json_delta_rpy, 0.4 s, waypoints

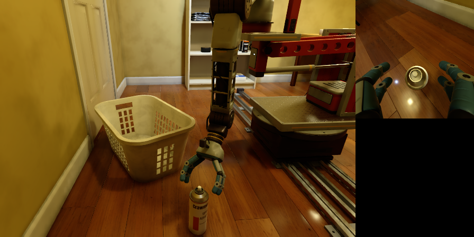R 628 488 209, 39 59 -71, 78 -62 -8, 103, tips 18 -60 146, 18 59 147, -18 60 147, -18 -60 147. Camera 746 1048 704, -7 -91 -41, -100 7 0

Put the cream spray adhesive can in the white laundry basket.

{"arm": {"position": {"x": 0.0, "y": -0.7, "z": -63.0}, "rotation": {"roll": 1.0, "pitch": -6.9, "yaw": 5.9}, "grip": 0.68, "thumb": {"thumb_x": 0.0, "thumb_y": 9.0, "thumb_z": 0.2}, "index": {"index_x": 0.0, "index_y": -9.0, "index_z": -0.2}, "middle": {"middle_x": 0.0, "middle_y": -9.7, "middle_z": 0.1}, "ring": {"ring_x": 0.0, "ring_y": 9.6, "ring_z": 0.1}}}
